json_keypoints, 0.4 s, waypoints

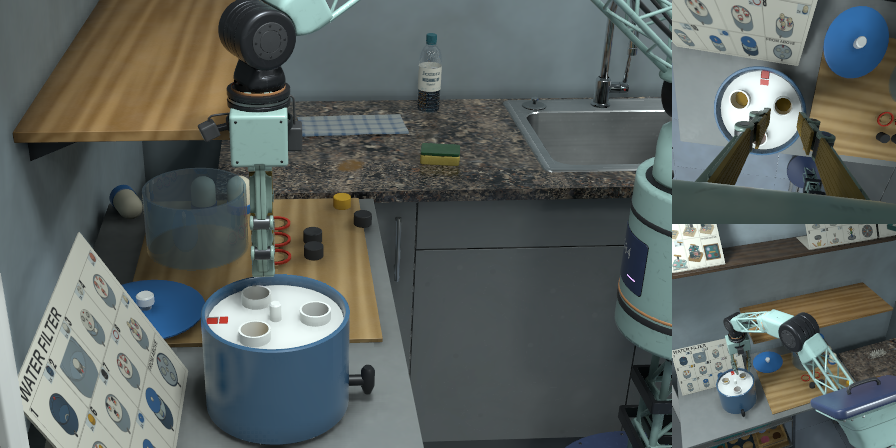R 874 405 233, 0 0 -100, 0 -100 0, 54. Camera 837 1749 946, -5 -89 -45, -100 5 0
{"arm": {"points": [873.6, 404.9, 353.4, 873.8, 442.0, 233.4, 873.8, 367.5, 233.5]}}

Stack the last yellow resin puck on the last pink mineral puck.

{"arm": {"points": [809.6, 341.5, 388.6, 809.3, 378.3, 268.5, 809.3, 303.9, 268.7]}}
